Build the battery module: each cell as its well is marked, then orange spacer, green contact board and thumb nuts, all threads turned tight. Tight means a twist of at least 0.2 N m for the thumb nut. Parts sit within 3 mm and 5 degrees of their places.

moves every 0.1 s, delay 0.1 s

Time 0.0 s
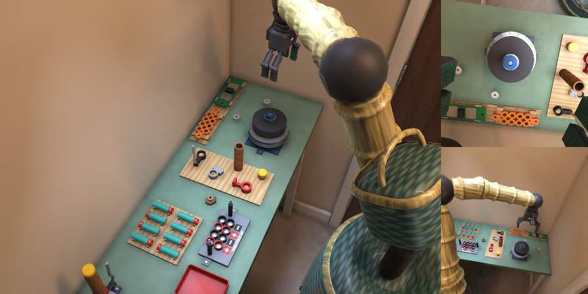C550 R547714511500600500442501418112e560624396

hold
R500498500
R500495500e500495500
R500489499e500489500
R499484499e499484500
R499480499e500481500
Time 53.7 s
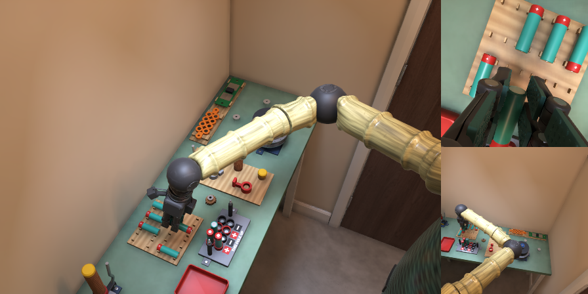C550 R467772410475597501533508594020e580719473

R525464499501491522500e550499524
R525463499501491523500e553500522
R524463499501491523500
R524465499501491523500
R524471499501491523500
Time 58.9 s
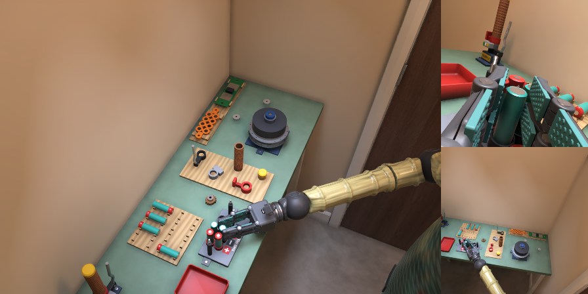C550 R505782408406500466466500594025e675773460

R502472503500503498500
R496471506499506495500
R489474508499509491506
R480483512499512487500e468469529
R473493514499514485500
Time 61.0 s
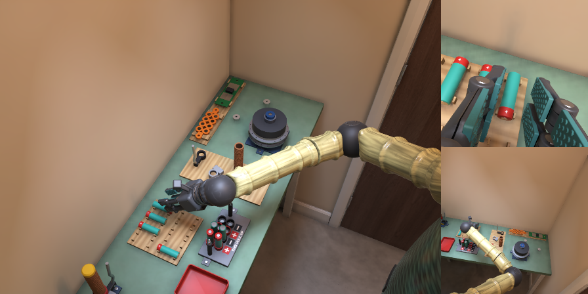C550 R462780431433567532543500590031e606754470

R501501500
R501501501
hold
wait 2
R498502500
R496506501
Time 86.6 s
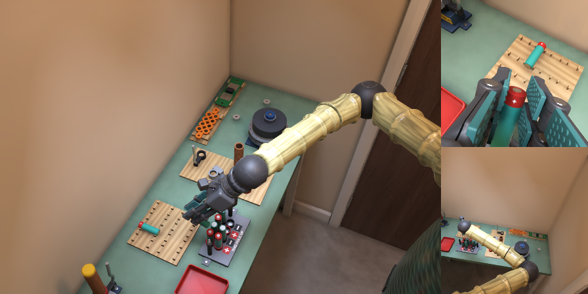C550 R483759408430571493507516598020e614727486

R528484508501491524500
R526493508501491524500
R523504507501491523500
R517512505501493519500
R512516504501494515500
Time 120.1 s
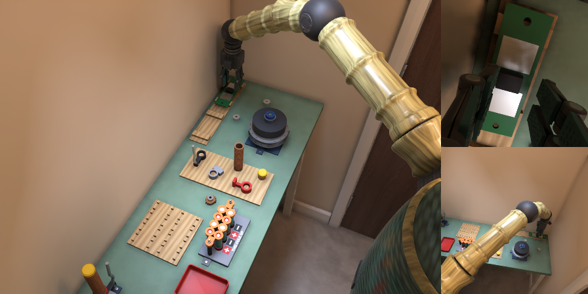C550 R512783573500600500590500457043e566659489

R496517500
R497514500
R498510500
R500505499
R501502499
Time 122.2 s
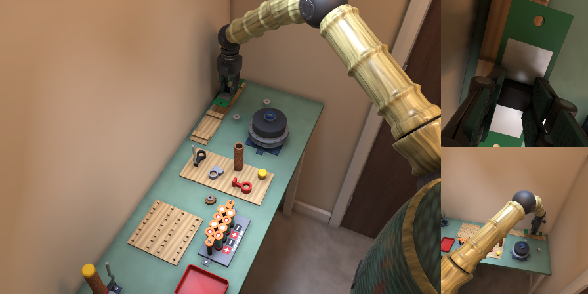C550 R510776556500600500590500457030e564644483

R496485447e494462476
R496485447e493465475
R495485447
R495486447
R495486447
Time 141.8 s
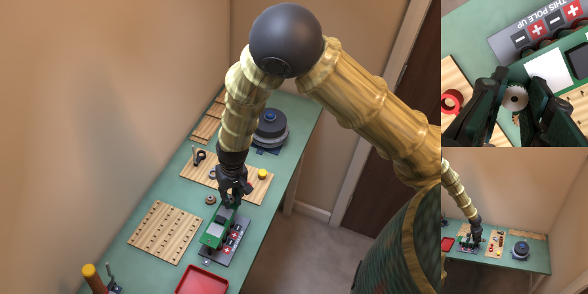C550 R508773429500600500404500473023e527603389

R501500501500545499500e498501497
R500500501500545499500e499501497
R500500501500545499500e500501498
R500499501500545500500e499501498
R500499501500545500500e498501496
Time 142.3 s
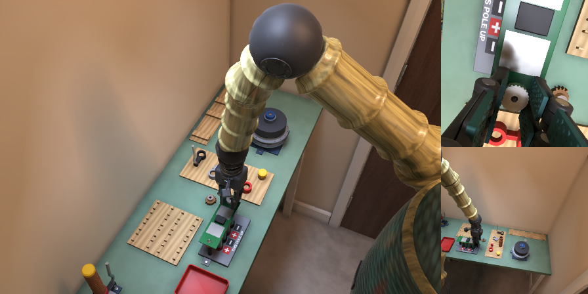C550 R508773429500600500417500555023e527603389

R500499501500535499500e499501496
R500499501500517499500
hold
hold
R500499501500520500500e500500500
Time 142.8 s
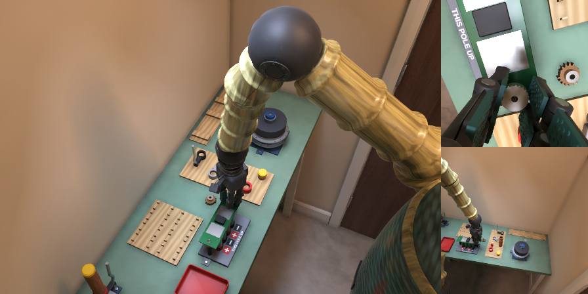C550 R508773429500600500445500584023e526604388

R500499501500540500500e500499501
R500499501500547500500e500500499
R500499501500548500500e501500501
R500499501500548500500e500500500
R500499501500548500500e500499502
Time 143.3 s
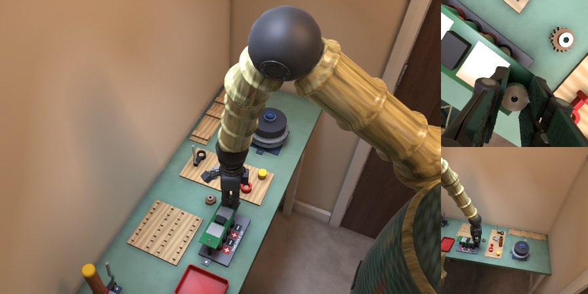C550 R508773429500600500517500599023e527604388

R500499501500547499500e500500500
R500499501500547500500e501500501
R500499501500547500500e500500498
R500499502500532500500e499501497
R500499501501512500500e500500499
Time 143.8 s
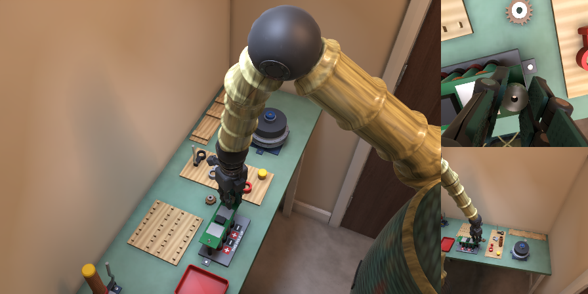C550 R508773429500600499586500551023e526604388

hold
hold
R500500500500500500500
hold
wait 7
R500500500500500500510
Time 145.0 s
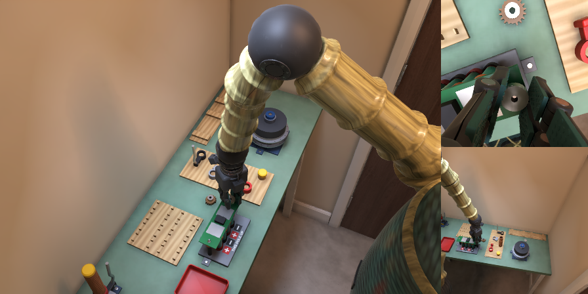C550 R508773429500600500588500547023e526604388

hold
hold
hold
R500499500500490500500
R500499500500468500500
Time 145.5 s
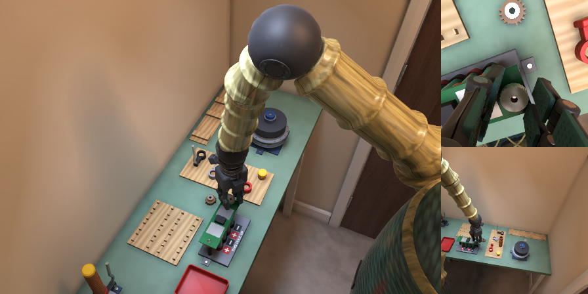C550 R508773429500600500585500552033e527603389

R500500501500452500500
R500500501500447500500
R500499500500447500500
R500499499500447500500
R500500499500446500500e512496527
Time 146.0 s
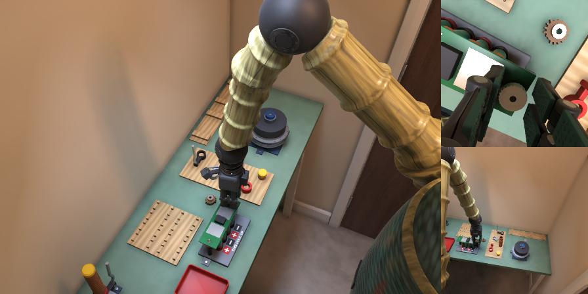C550 R508773430500600500514500599033e531601401

R500500500500447500500
R500500501499447501500
R500499500499447500500
R500499499500447500500
R500500499500447500500
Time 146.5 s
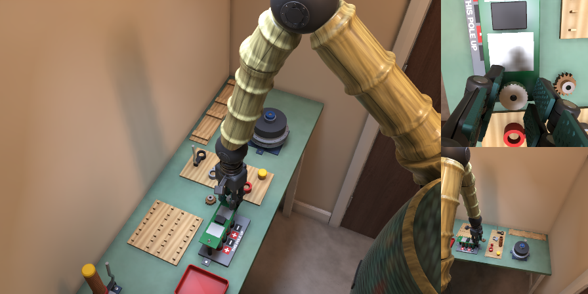C550 R508773430500600500416500554033e538599415

R501500499500447500500
R501500500500447501500
R500500500500447501500
R500500500500447500500
R500499500500447500500e512503525
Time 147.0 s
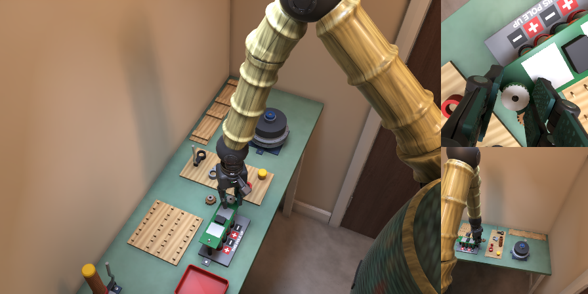C550 R508773430500600500406500465033e541600423

R500499500500447500500
R500500500500447500500
R500500500500447500500
R500500499500447500500
R500500499500447500500e520511536
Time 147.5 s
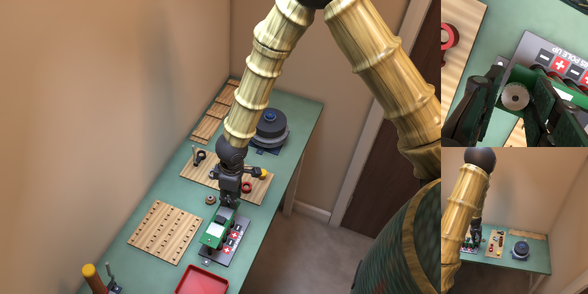C550 R508773430500600500482500402033e548602437

R500500499499446501500
R500500501499447501500
R500500500500447500500
R500500499500447500500
R500499499500447501500e519517530
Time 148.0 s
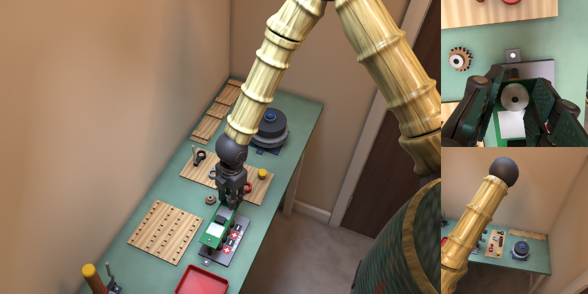C550 R508773430501600500581499442033e561611460

R500499500500446501500
R501500500500457500500
R500500500500479500500
R499500499500494500500
hold
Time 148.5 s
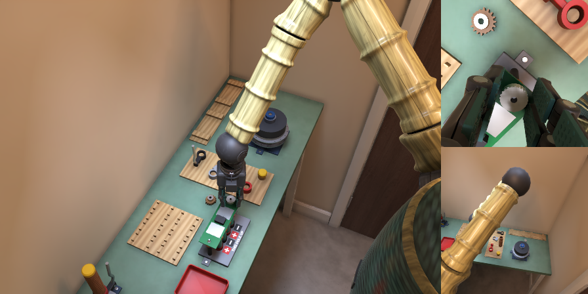C550 R508773430500600500600500499033e566616468

hold
hold
R500499499500501500485
R500499499
hold
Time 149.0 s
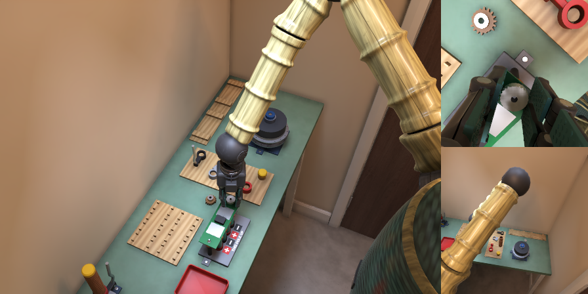C550 R508773430500600500600500498025e566616468

hold
R500500500500502500500
R500500500500520500492e497496495
R500500500500540500500
R500500500500549500500e485485477
R500500500501552499500
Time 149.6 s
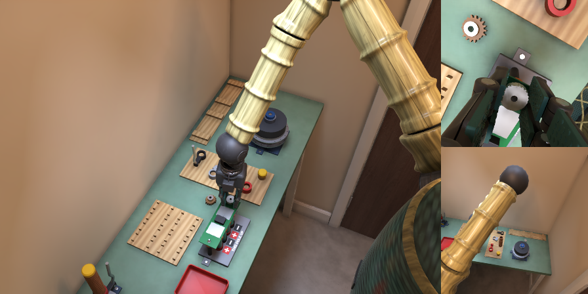C550 R508773430500600499595500468024e564614465

R500500500501552499500e481484470
R500500500500552499500
R500500500500552499500
R500501500500552499500
R500501500501552499500
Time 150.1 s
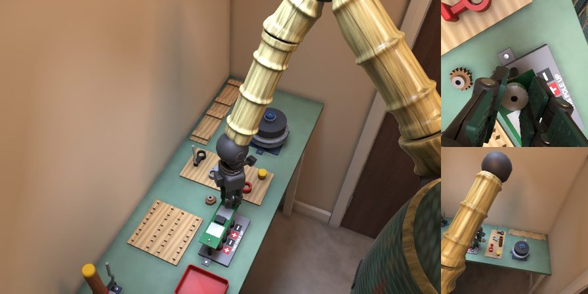C550 R508773430500600499525499403024e554605448

R500501500501551499500
R500501500500551499500e485494472
R500501500500551499500
R500501500501552499500
R500501500501552499500e487497477
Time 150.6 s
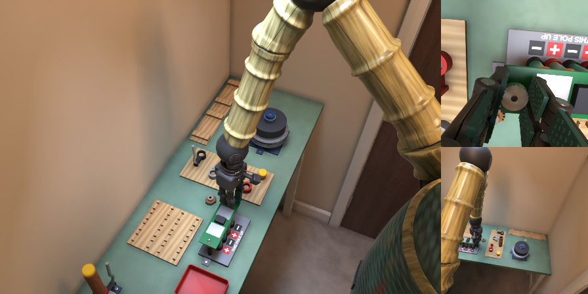C550 R508773430500600499433499426024e546601432

R500501500500551499500
R501501501500551499500
R501501501500552499500
R501501500500551499500
R501501500500551499500
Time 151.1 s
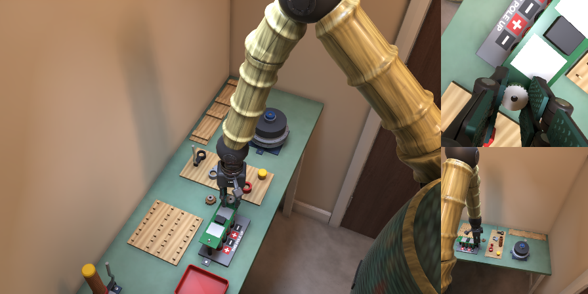C550 R508773430499600500404499526024e539599419

R501501501500552498500
R501501500500552498500
R501501500500551499500
R501501500501551499500e491502482
R501501500501551499500
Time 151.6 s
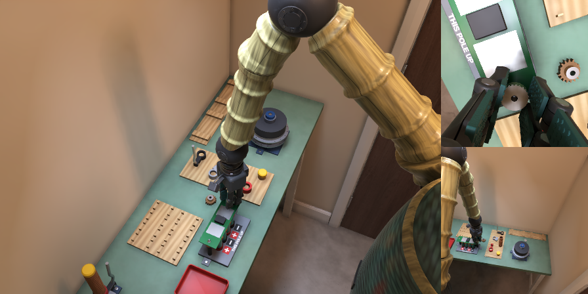C550 R508773430500600500469500595024e535600409

R501501500500552499500
R501501500500549500500
R501501500501531500500
R501501501500511499500
R501501501500502499500
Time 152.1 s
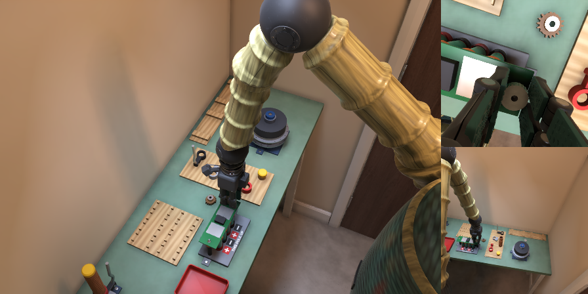C550 R508773429499600500544500590024e532600401

hold
R500500500500500500500
hold
hold
hold
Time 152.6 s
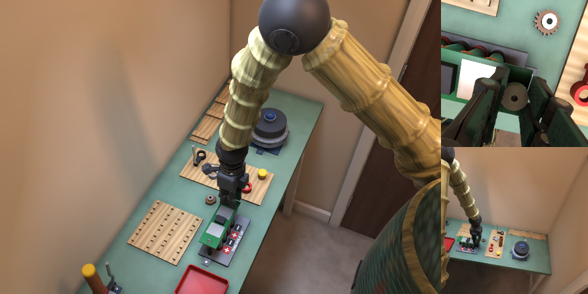C550 R508773430500600499546501589023e531601400

R500500500500500500500
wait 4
R500500500500500500510
hold
hold
hold
R500500500500487500500
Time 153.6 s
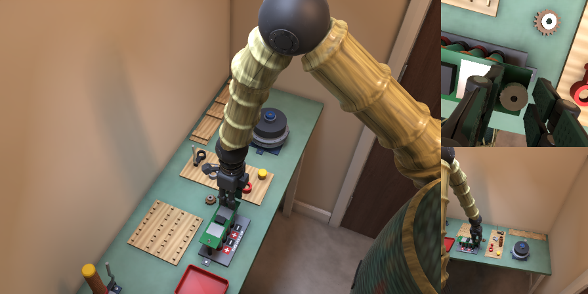C550 R508773430500600499547501588034e531601400

R501500500501465500500
R501501500500452500500
R501500500500449500500
R500500500500449500500
R500500499500449500500
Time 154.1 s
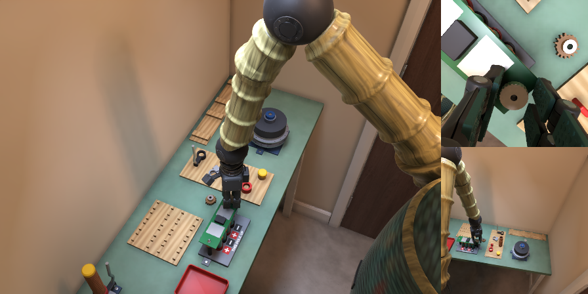C550 R509773430500600500484500599034e534600407

R500500499500449500500
R500500500499449500500e510499522
R500500500499449500500
R500500500500449501500
R500499499500449501500
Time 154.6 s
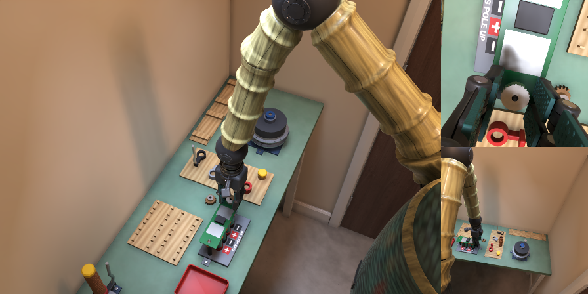C550 R509773430500600500405500531034e539600419

R500499499500450500500
R500500500500450500500e510502521
R500500500500449500500
R500500500500449500500
R500500499500449500500
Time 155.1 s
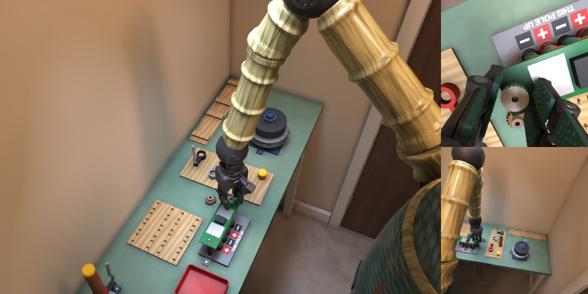C550 R509773430500600500416500446034e543600428

R500500499500449500500e515506529
R500500500499449501500
R501500501499449501500
R500499500500449500500
R499499499501449500500
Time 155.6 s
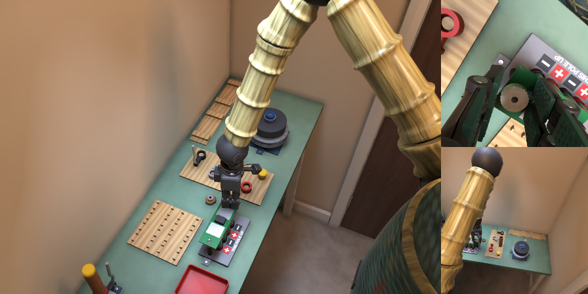C550 R509773430500600499499499400034e552604444

R500500499500450501500
R501500499500450500500e520517534
R501500500500449500500
R500500501500449501500
R499500499500449501500
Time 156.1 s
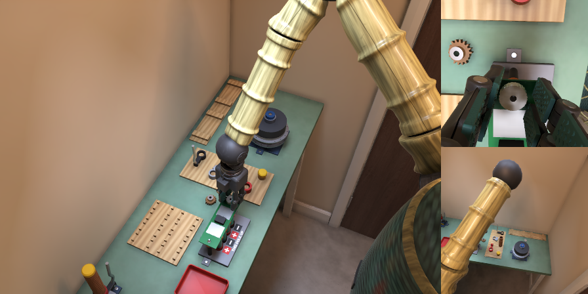C550 R509773430500600500583500444034e562612461

R499499498500449500500e514517523
R500499500500449500500
R501501501500449500500
R500501500500448500500e511514516
R499499499500448500500
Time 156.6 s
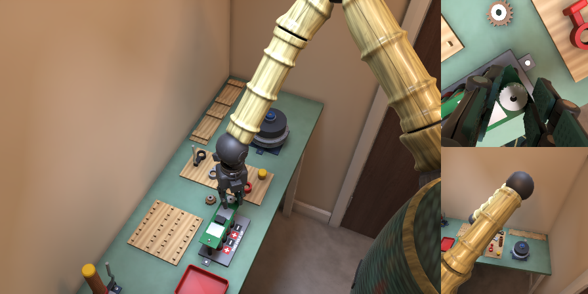C550 R509773430500600500593500538034e568620472

R500499499500449500500
R501500499499449501500e509512512
R500500499499449501500
R500500501500448500500e507511510
R500500500500448500500
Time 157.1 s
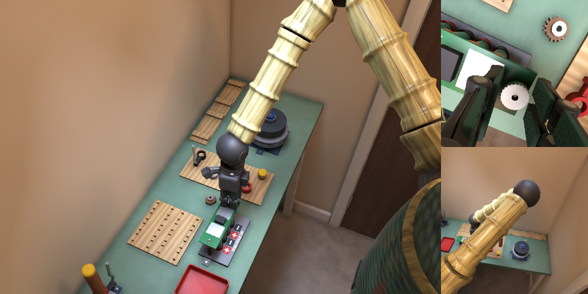C550 R509773430500600500519500598034e573626479

R500500499500461500500
R500500499500482500500
R500499499500495500500
hold
hold
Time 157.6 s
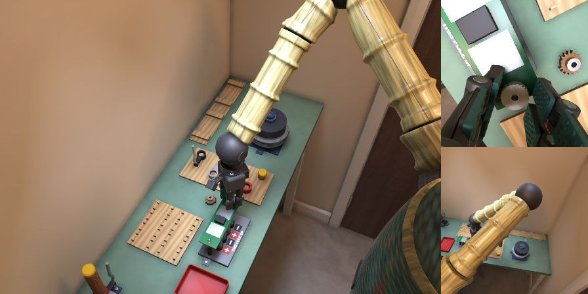C550 R509773430501600500463500593034e574629481

R500500500500501500485
hold
hold
hold
R500500500500511500500e500501500
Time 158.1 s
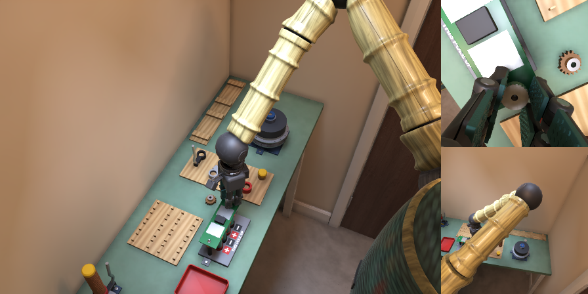C550 R508773430500600500464500593024e574629481

R500500499500532500492
R500500499500546500500e496494494
R500500500500549500500
R500500500500550499500e494492492
R500500500500550499500e493491492
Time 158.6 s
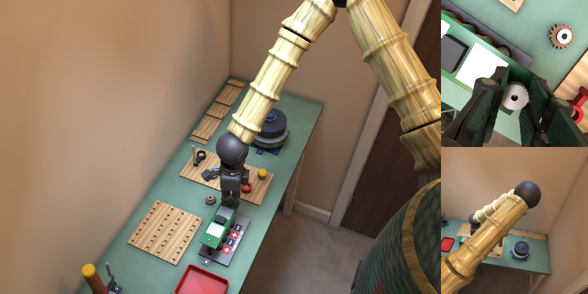C550 R509773430500600500533500595024e572626478

R500500500500550499500e492490490
R500500500500550499500e492489488
R500500500501550499500e491489487
R500500500501551499500
R500500500501552499500e488485483
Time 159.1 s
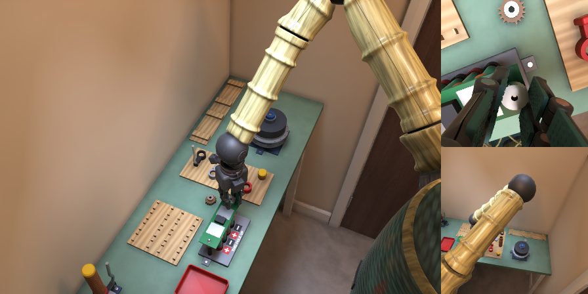C550 R508773430500600499593500536024e569621473

R500500500501552499500
R500500500500553499500e485484479
R501500500500553499500e485484477
R501500500501552499500
R501500500500552498500e482484471
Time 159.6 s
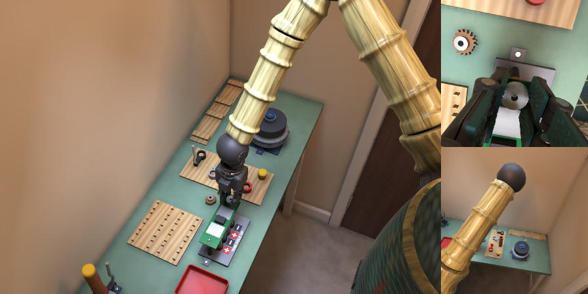C550 R508773430499600499581500441024e562612462

R501500500500553498500e482486471
R501500500500553499500
R501500500500552499500e481487466
R501500500500552498500
R501500500500553498500e482491469
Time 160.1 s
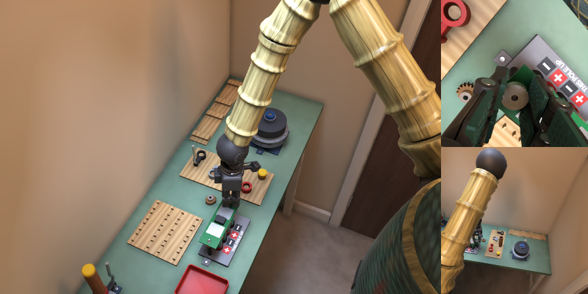C550 R508773430499600499493499400024e552604444

R501500500501553499500e483493470
R501500499501552499500
R501500499500552499500
R501500500500552499500
R501500500500552499500
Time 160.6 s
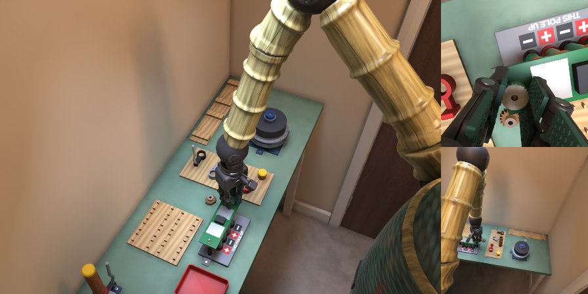C550 R508773430499600499412499453024e544600429

R501500499500552499500
R501500499500552499500
R501500499500552498500
R501500500500552498500e491500481
R501500500500552499500
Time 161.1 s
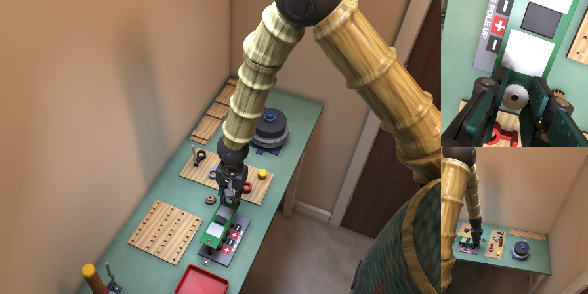C550 R508773430500600500419500558024e538600417

R500500500500552499500
R500500500500552499500e490501480
R500500500500552499500
R500500500500552499500e490502478
R500500500500552499500
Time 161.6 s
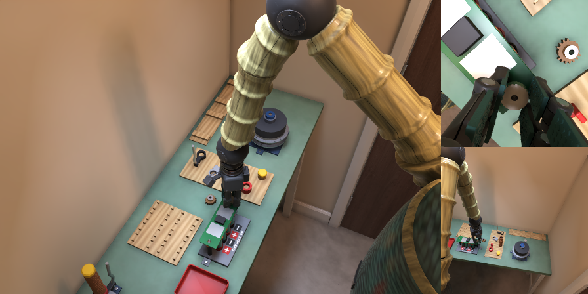C550 R508773430500600499496500600024e535600409

R500500500500547499500e490503477
R500500501501527499500
R500500501501509499500
hold
hold
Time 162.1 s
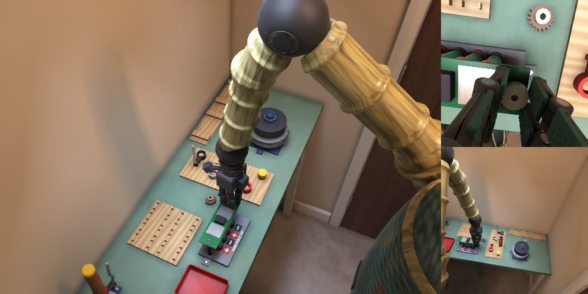C550 R508773429500600500558500582024e531601400

R500500500500500500500
hold
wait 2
R500500500500500500500
hold
hold
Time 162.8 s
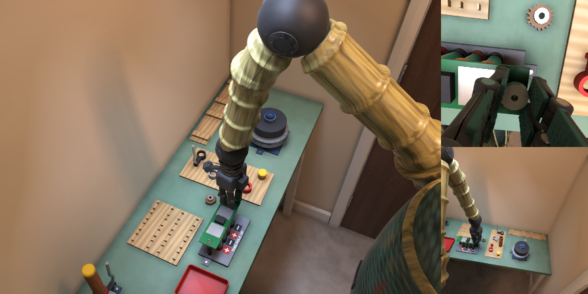C550 R508773429500600500559500581024e531601400

hold
R500500500500500500510
hold
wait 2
R500500499500499500500
R500500500500482500500
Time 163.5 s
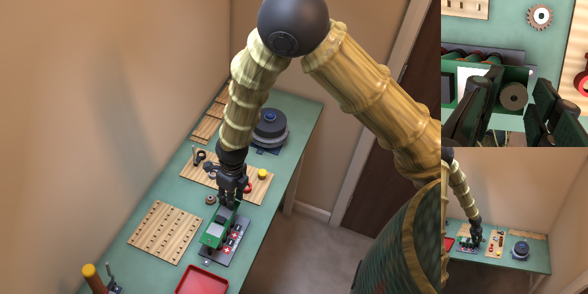C550 R508773430500600500559500581034e531601400

R501499501500460500500
R501499501500450500500
R500500500500448501500
R499500499500448501500
R500500499500448500500
